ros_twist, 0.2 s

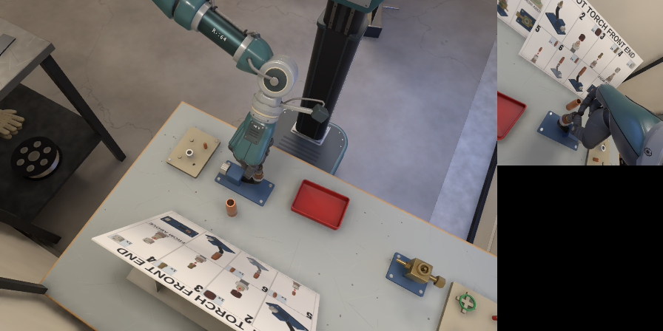R 513 27 153, 0 0 -100, 100 0 0, 0, tips 21 35 106, 19 54 108, 7 45 63, -10 42 56, -22 41 51. Camera 801 180 863, -36 -21 -91, -50 86 -1

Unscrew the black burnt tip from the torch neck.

twist: {linear: {x: 0.007, y: 0.003, z: 0.000}, angular: {x: 0.00, y: -0.01, z: 1.15}}
gripper: {position: 0.000}
thumb: {thumb_x: 0.001, thumb_y: 0.002, thumb_z: -0.005}
index: {index_x: 0.004, index_y: -0.004, index_z: -0.005}
middle: {middle_x: 0.000, middle_y: 0.000, middle_z: 0.000}
ring: {ring_x: 0.000, ring_y: 0.000, ring_z: 0.000}
little: {little_x: -0.002, little_y: 0.006, little_z: 0.000}
